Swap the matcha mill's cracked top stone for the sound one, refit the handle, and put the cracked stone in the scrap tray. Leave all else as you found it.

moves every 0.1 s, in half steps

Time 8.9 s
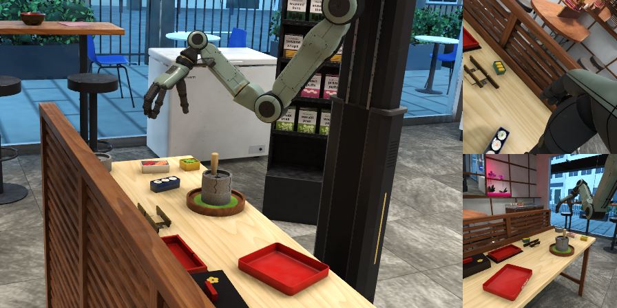C518 R457631751500600500424500435115t519487648i527625649m505626650r484626645e544620747

hold
R511502491500502500500t500503501i500496501m500496500r500496500
R528506478500508500500t500504501i500498501m500499500r500495500
R551512462500514500500t500515503i500492502m500495500
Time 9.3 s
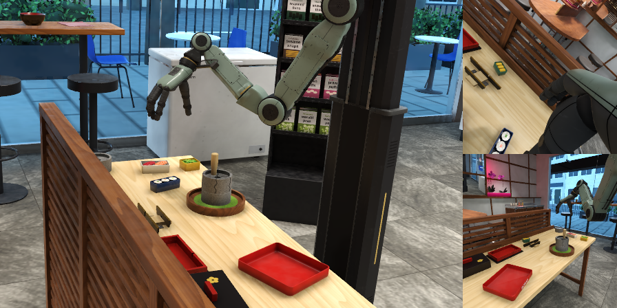C518 R460632749500600500422500437114t519490648i527622650m505623650r484623645e547622745

R571518447500518500500t500501500i500498500m500498500r500499500
R583522438500520500500t500507501i500496501m500497500
R586522435500520500500t500495499i500503499m500499500
R586522435499520498500t500496499
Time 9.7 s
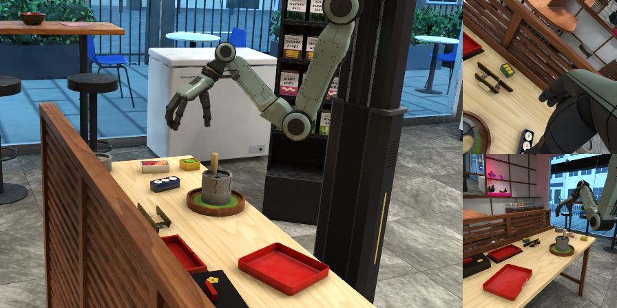C518 R477636736499600500414499449104t519497650i527619651m505621650r484622645e567630735

R584522436499522498500i500502499
R585522437499522498500
R583522438499520498500
R571518447500516500500
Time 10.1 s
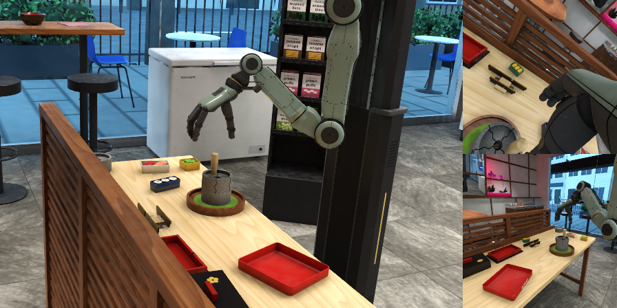C518 R498641721500600500406500466110t519492648i527621650m505620650r484622645e592633727

R551514462500512500500
R528508478497508499500
R510504492
hold
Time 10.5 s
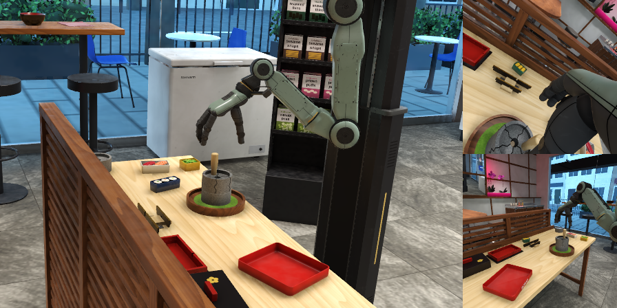C518 R504643717500600500404500471110t519492648i527621650m505620650r484622645e603632727

hold
R500502500
R497516503
R495532509
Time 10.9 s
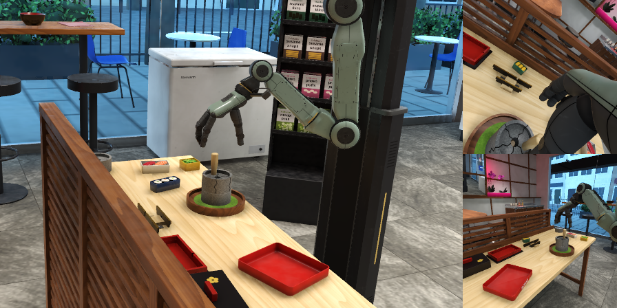C518 R503645717500600500404500471110t519492648i527621650m505620650r484622645e604632727

R492552512
R490566513
R493578509
R497586503
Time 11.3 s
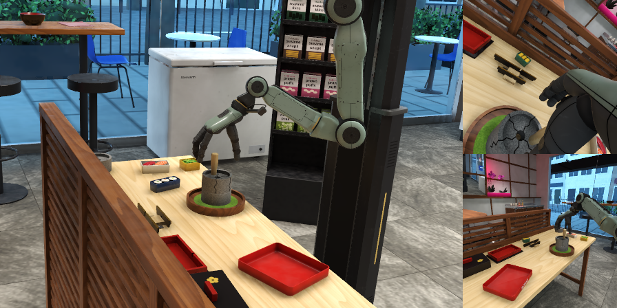C518 R501658719500600499404500471110t519492648i527621650m505620650r484622645e609632726

R500580500
R502570499
R500552500
R500536500
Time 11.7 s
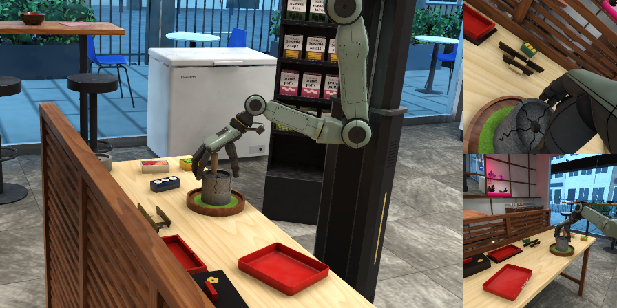C518 R501675719500600500404500471110t519491648i527621650m505620650r484622645e613631726

R500518500
hold
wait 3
Rt500504500i500496500m500496500r500497500
Rt500506500i500494500m500495500r500495500
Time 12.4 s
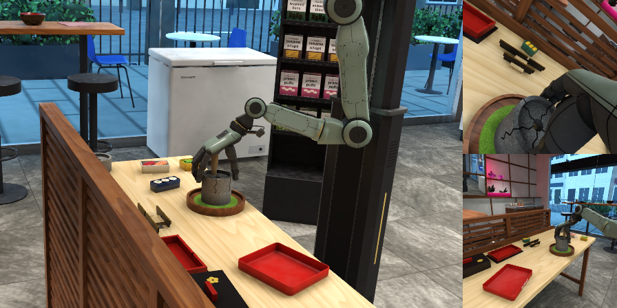C518 R501676719500600500404500471108t519493649i527619650m505619650r484621645e614630726

Rt500506500i500495500m500495500r500495500
Rt500505500i500495500m500495500r500495500
Rt500500501i500495500m500495500r500495500
Rt500499500i500499500m500495500r500495500
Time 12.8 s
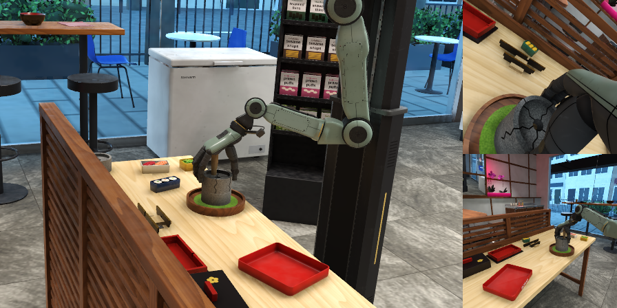C518 R501676719500600500404500471097t520497648i527613650m505613650r484615645e614630726

Rm500495500r500495500
Rt500505501i500496501m500499500r500494500
Rt500519502i500488501m500496500
Rt501531502i500482501m500492500
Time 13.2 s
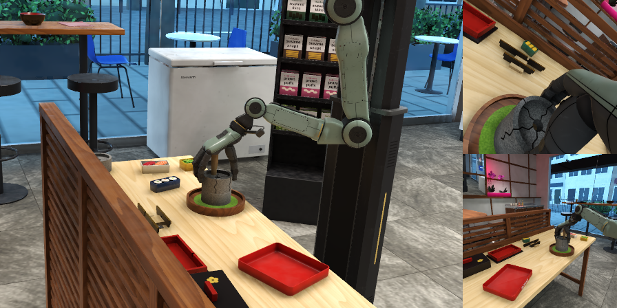C518 R501676719500600500404500471095t520498649i527612650m505611650r484607645e614630726

Rt501534500i499481500m500490499
R500500500i499480500
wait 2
R500484500
R500468500
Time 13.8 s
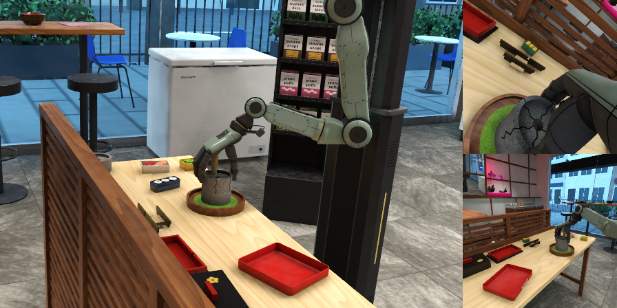C518 R502675719500600500404500471092t519500649i527612650m505611650r484606645e614631726

R498448501
R498434496
R497446471500498500500
R493472440502494499500
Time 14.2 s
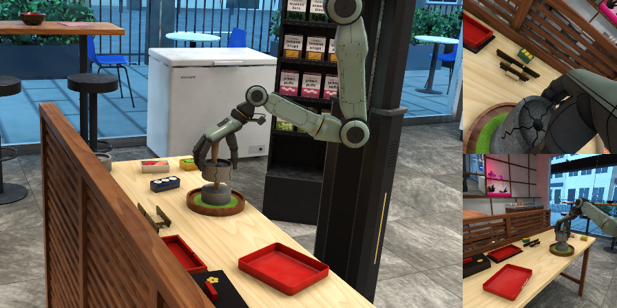C518 R501665717500600500404500470092t519500649i527612650m505611650r484606645e611631727

R490498418500492500500
R488514408500492500500
R490522402500492500500
R489522399498492501500
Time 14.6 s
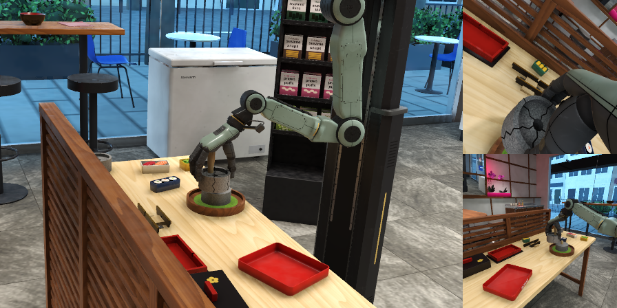C518 R499668697500600501406501465092t519500649i527612650m505611650r484606645e606632731

R490528401498492501500
R489536405498492501500
R492552428498494501500
R494564453496496502500
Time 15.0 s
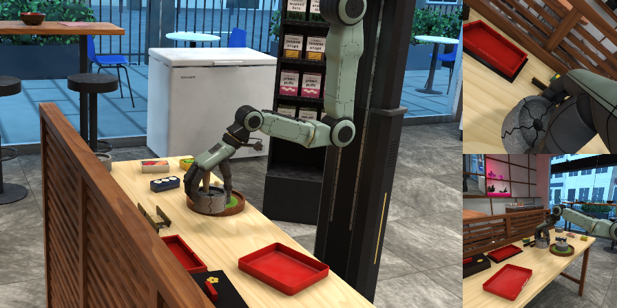C518 R497676679500600501408501460092t519500649i527612650m505611650r484606645e598633732

R498560479
R498542496
R499526503
R501518502
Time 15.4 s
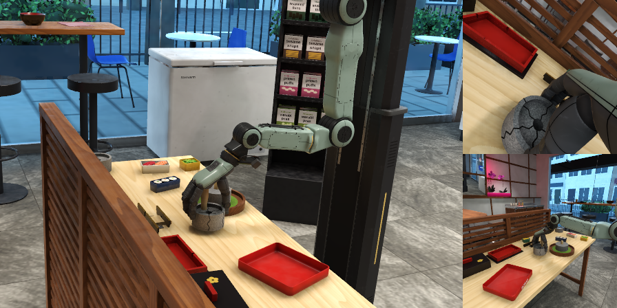C518 R496689674500600500409500459092t519500649i527612650m505611650r484606645e598633732

R500512500
R501506502
hold
hold
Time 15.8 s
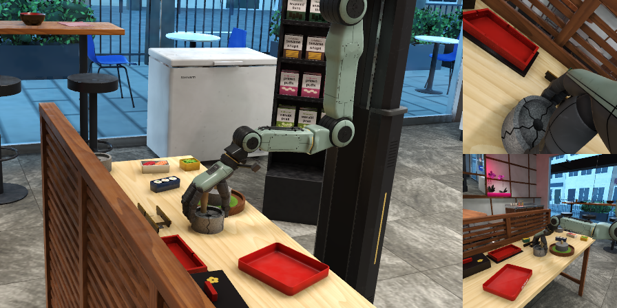C518 R496691675500600500409500459092t519500649i527612650m505611650r484606645e598633732

Rt500525501i500483501m501492500
R502502499t500509501i500494501m500497500
Rt500499500i500501500m500501500
Rr500501500
Rr500502500
R501500502t501500500i500501500m500501500
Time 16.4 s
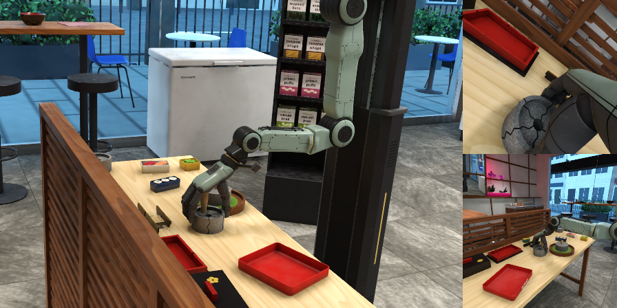C518 R496691675500600500409500459097t519497649i527614650m505613650r484608645e598633732

R501500502t500498500i500502500m500503500r500503500
Rt500493499i500508500m500508500r500508500
Rt500491498m500511500r500512500
Rt500493499m500509500r500514500
Ri500504499r500510500
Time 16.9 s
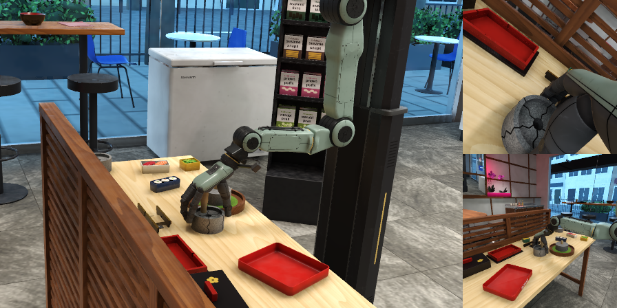C518 R496691675500600500409500459115t519489648i527622650m505624650r484621646e598633732

hold
hold
Rt500499500
hold
R500486500
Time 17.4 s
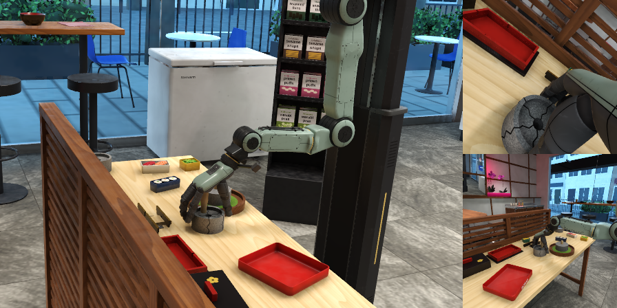C518 R497691675500600500409500459115t519487647i528625649m505625650r484626646e598633732

R500464500
R490438508
R477420522502502499500
R457422543502504499500
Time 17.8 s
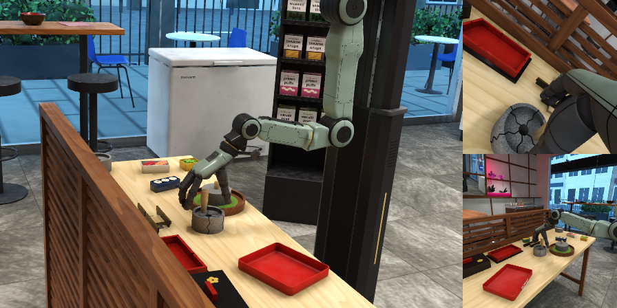C518 R494679677500600500409500459115t519487647i528625649m505625650r484626646e597633731

R441438561500506500500
R431452569500508500500
R430456572500510500500
R431458574502510499500
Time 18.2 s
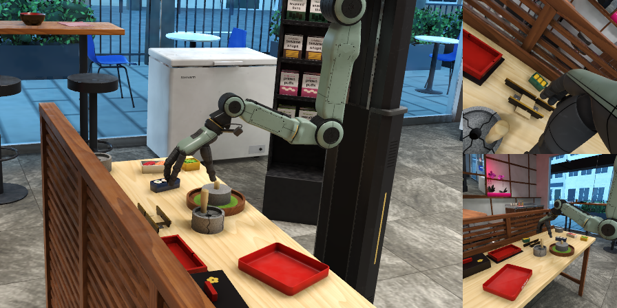C518 R480667691500600499406500465115t519487647i528625649m505625650r484626646e587633727

R431458574502508499500
R430456572502508499500
R430456572503508501500
R430458572501508502500
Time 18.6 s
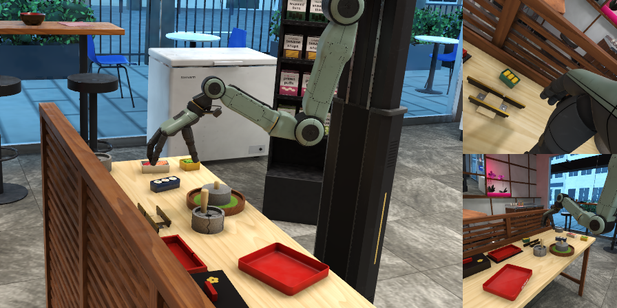C518 R466658705501600500405500470115t519487647i528625649m505625650r484626646e571631726

R430458572500510500500
R430456572500510500500
R431456574503508501500
R432456571503508501500
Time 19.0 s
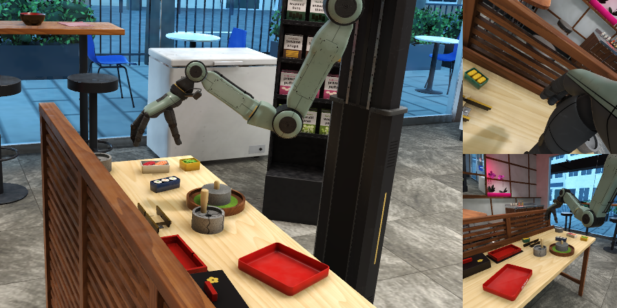C518 R449648724500600500403500477115t519487647i528626649m505625650r484626646e554626730

R432456571501508502500
R430456572501508502500
R430458572501510502500
R432458571501510502500
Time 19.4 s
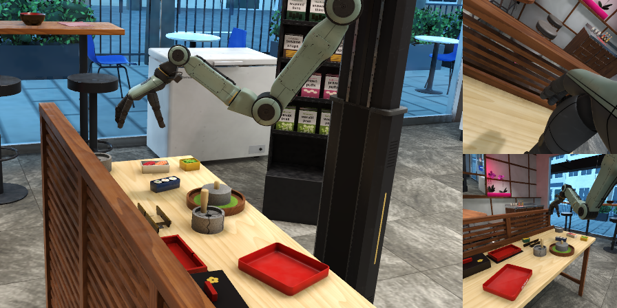C518 R433638739500600500401500483115t519487647i528626649m505625650r484626646e538618737

R433456573501508502500
R430456572503508501500
R430456572503508501500
R432456571501508502500
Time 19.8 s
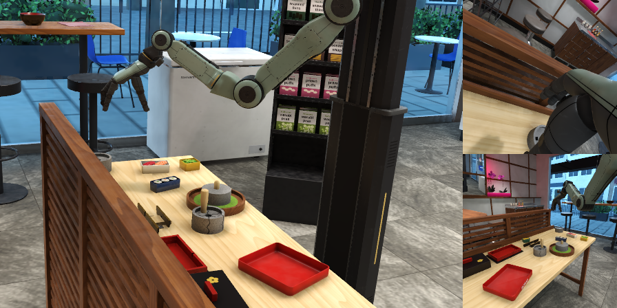C518 R419630754501600500401501489115t519487647i528626649m505625650r484626646e523606745

R432456571501510502500
R432458571501510502500
R433458568501508502500
R439462562501508502500
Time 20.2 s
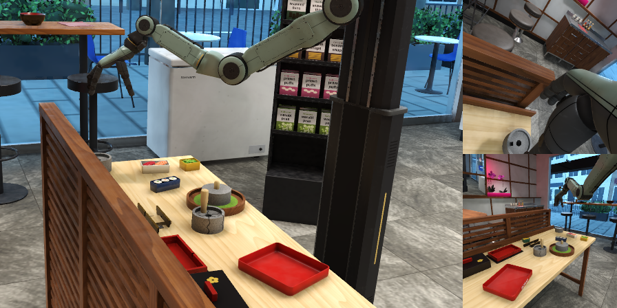C518 R402620771501600500400501496115t519487647i528626649m505625650r484626646e510588753

R448468552502506504500
R456472546502506504500
R458474541501506502500
R462478535
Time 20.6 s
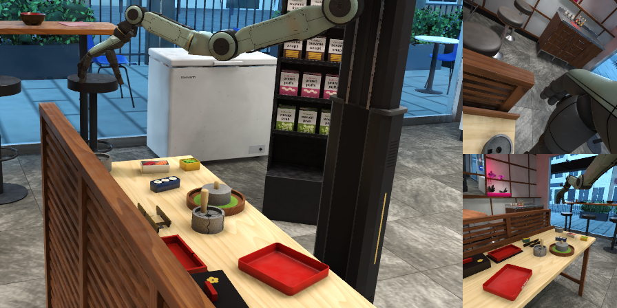C518 R392613782501600499400501500115t519487647i528626649m505625650r484626646e501569759

R473484524501502502500
R487494512
R498500501
hold
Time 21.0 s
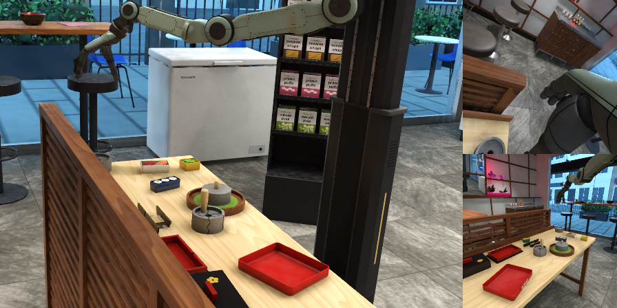C518 R388611786501600500400501501115t519487647i528626649m505625650r484626646e499560761

hold
hold
hold
R500502500
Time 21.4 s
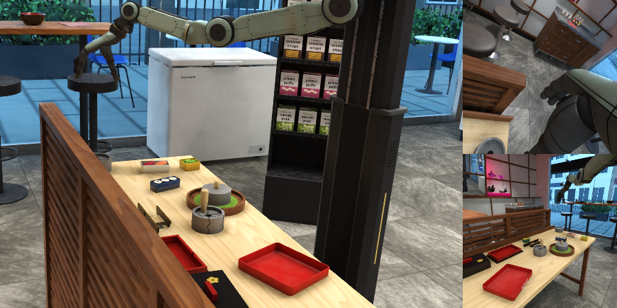C518 R388611786500600500400500501115t519487647i528626649m505625650r484626646e499561761

R500510500e499514498
R500520500e502524499
R500528500e501532497
R500534500e501536497
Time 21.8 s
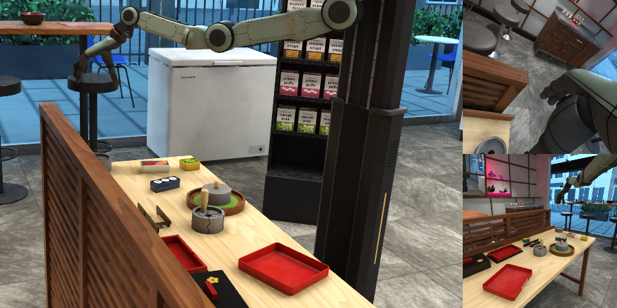C518 R388615786500600500400500501115t519487647i528626649m505625650r484626646e499566761

R500542500e501542497
R499548498e501544497
R499554498e501548497
R500552500e501548497
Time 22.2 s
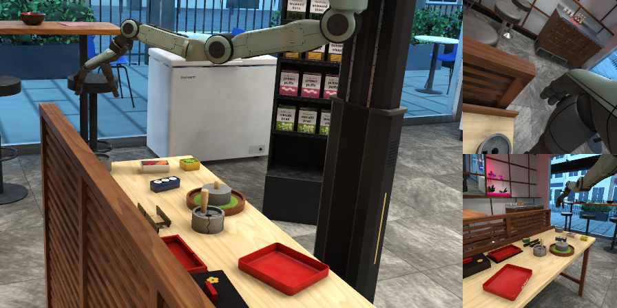C518 R388628786500600500400500501115t519487647i528626649m505625650r484626646e499575761

R500544500e502546499
R500544500e500546500
R502544499e499546498
R502542499e502546499
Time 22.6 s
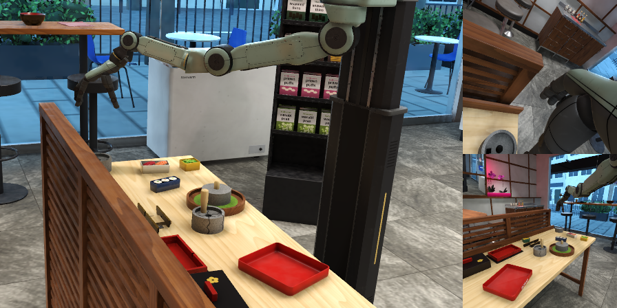C518 R388638786500600500400500501115t519487647i528626649m505625650r484626646e499585761

R500542500e500544500
R500544500e500544500
R500544500e499546498
R500542500e499546498
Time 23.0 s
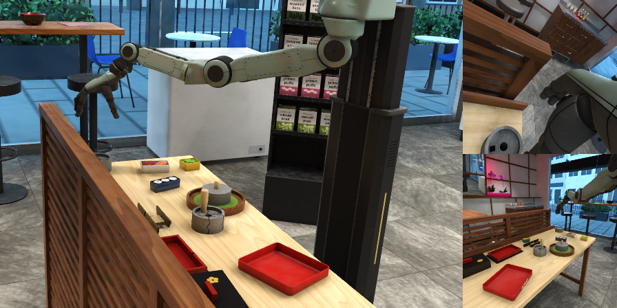C518 R388646786500600500400500501115t519487647i528626649m505625650r484626646e499595761

R500542500e499546498
R500544500e500546500
R500544500e500546500
R500544500e499546498
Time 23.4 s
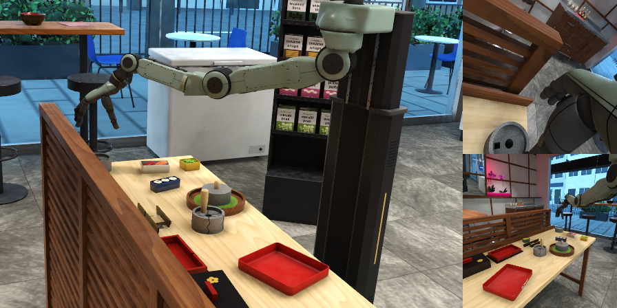C518 R388656786500600500400500501115t519487647i528626649m505625650r484626646e499605761

R500542500e499546498
R500544500e499546498
R500544500e499546498
R500544500e499546498
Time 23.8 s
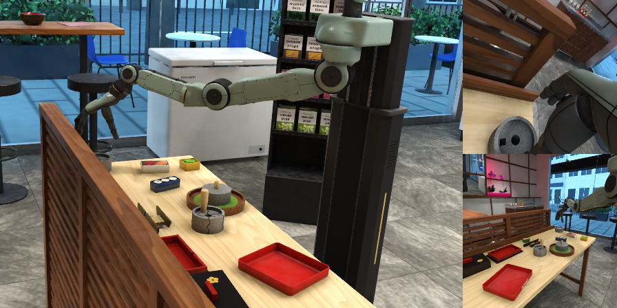C518 R388667786500600500400500501115t519487647i528626649m505625650r484626646e499615761

R500544500e499546498
R500544500e499546498
R500542500e499546498
R500538500e499544498
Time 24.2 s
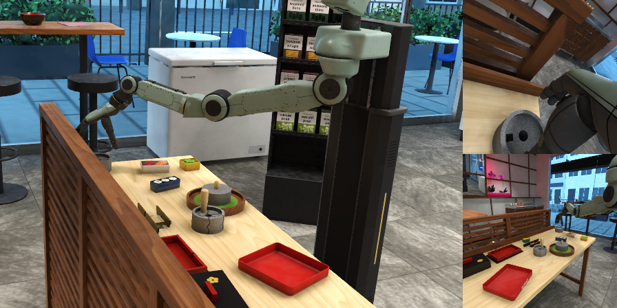C518 R388677786500600500400500501115t519487647i528626649m505625650r484626646e499625761

R500528500e499540498
R500520500e501526497
R500510500
hold
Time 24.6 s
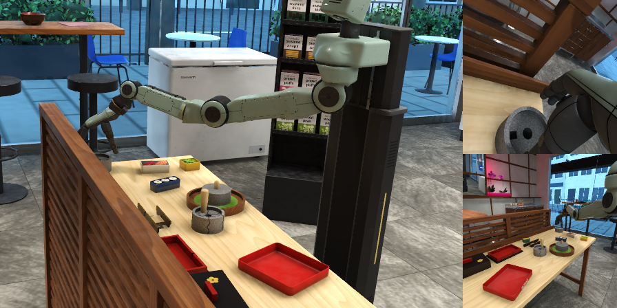C518 R388681786500600500400500501115t519487647i528626649m505625650r484626646e499631761

R502502499
hold
hold
hold
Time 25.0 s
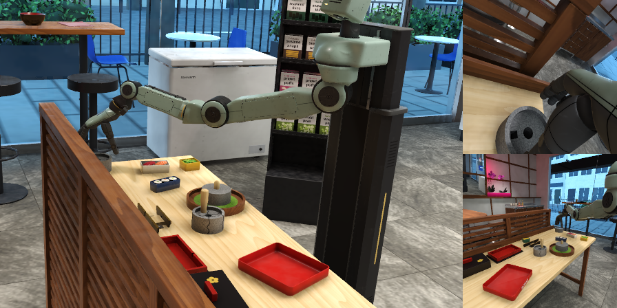C518 R388681786500600500400500501115t519487647i528626649m505625650r484626646e499631761

R502510504
R502524506
R502534504
R501538502
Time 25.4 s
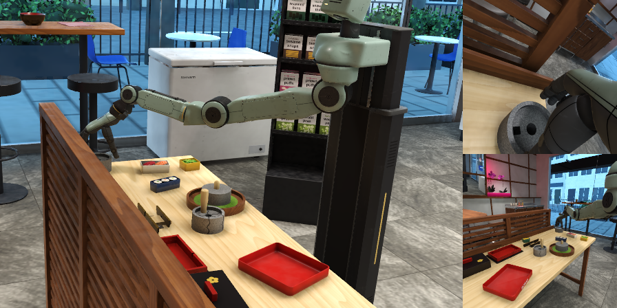C518 R388685786500600500400500501115t519487647i528626649m505625650r484626646e499631761

R502534499
R502526499
R500514500
hold
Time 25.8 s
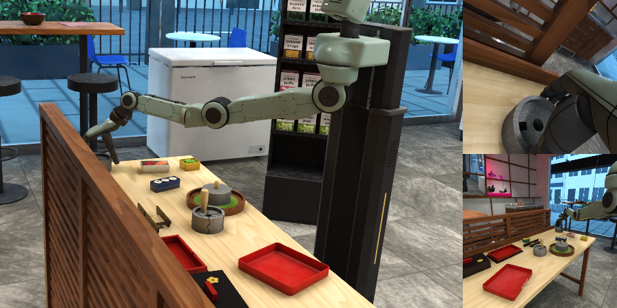C518 R388691786500600500400500501115t519487647i528626649m505625650r484626646e499632761

hold
hold
Rt500505501i500493501m500496500r500497500
Rt500507501i500492501m500495500r500495500
Ri500493501m500495500
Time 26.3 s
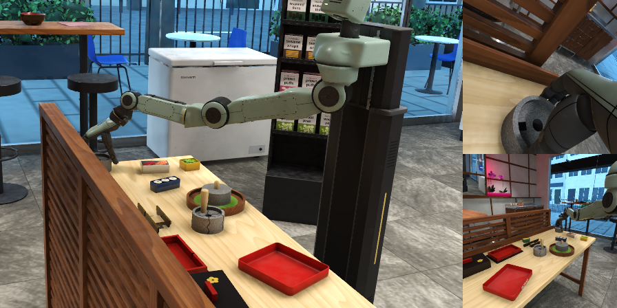C518 R388691787500600500400500501112t519490648i527619650m505622650r484623646e499632761

Rt500499500i500495500m500495500r500495500
Ri500495500m500495500r500495500
Ri500496500m500495500r500495500
Rt500499500i500495500m500495500r500495500
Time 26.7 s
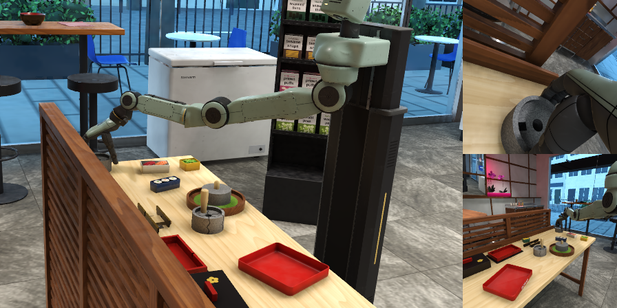C518 R388691787500600500400500501105t519490648i527613650m505615650r484616646e499632761

Ri500495500m500495500r500495500
Ri500501500m500495500r500495500
Ri500501500m500495500r500495500
Rm500499500r500495500
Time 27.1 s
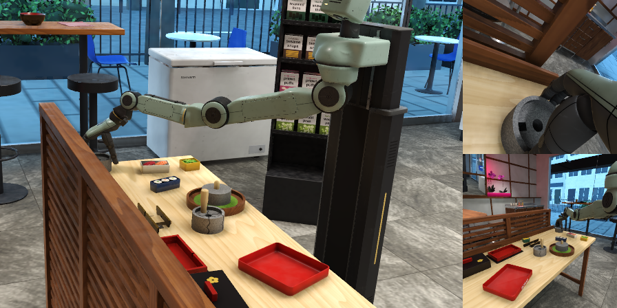C518 R388691786500600500400500501104t519489648i527613650m505611650r484609645e499632761

R502500499t500510502i500494500m500498500r500496500
Rt501521504i500488501m500495500
Rt501532504i499482501m500491500
Rt501531503i499480501m501490500
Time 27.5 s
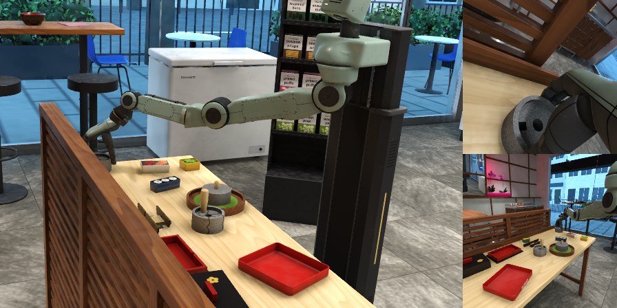C518 R388691786500600500400500501094t519498650i527612650m505611650r484606645e499632761

Rt501530502i499479500m501489499r500499500
Ri499478500m501488499
Rt501528501
hold
hold
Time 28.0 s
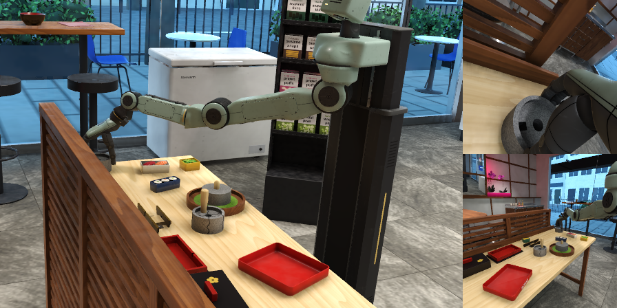C518 R388691786500600500400500501093t520498650i527611650m505610650r484606645e499633761

hold
R500498500
R500492500
R500482500e499484498
R500468500e499470498
R500454500e499462498
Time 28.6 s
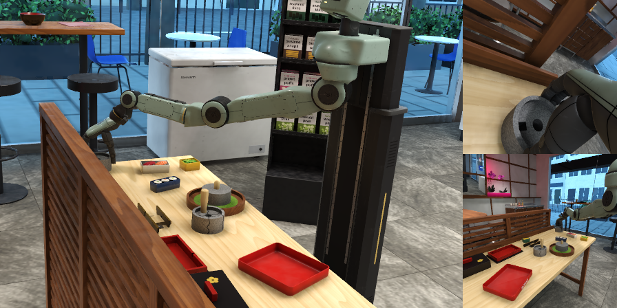C518 R388689787500600500400500501093t520498650i527611650m505610650r484606645e499630761

R502446499e499464498
R502444499e499466498
R500452500t499528502e499464498
R502460499e499464498
